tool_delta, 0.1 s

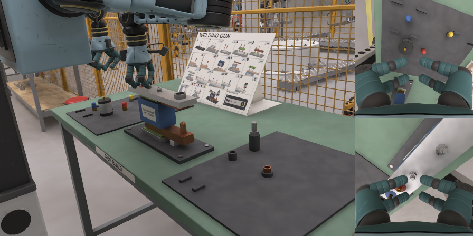R -126 234 951, 0 100 0, -17 0 -99, 18, tips 19 -17 109, 19 17 109, -19 17 109, -19 -17 109. L -291 217 1211, 0 100 0, 64 0 77, 18, tips 19 17 109, 19 -17 109, -19 -16 109, -19 17 109. Base. Camera 381, -3 33 94, 100 9 0

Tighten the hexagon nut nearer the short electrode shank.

R500500494500500500499t500500500i500500499m500500500r500500500 L500500500500500500499t500500500i500500500m500501499r500499500 B500500500
